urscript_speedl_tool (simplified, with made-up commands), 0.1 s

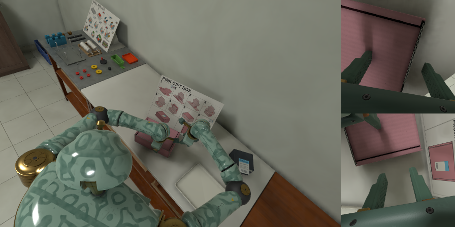R 214 837 524, -17 94 30, 42 -21 88, 39. L 92 903 517, 10 96 24, -41 26 -88, 86. Base. Camera 981, 13 76 63, 99 -17 0

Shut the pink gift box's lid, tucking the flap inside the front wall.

right: speedl(in_tool([-0.098, 0.020, -0.044, -1.44, -0.59, -0.10]), a=5)
right: rq_move(176)
left: speedl(in_tool([0.001, 0.005, 0.009, 0.00, 0.00, 0.00]), a=5)
left: rq_move(56)
set_base([0.000, 0.000, 0.00])
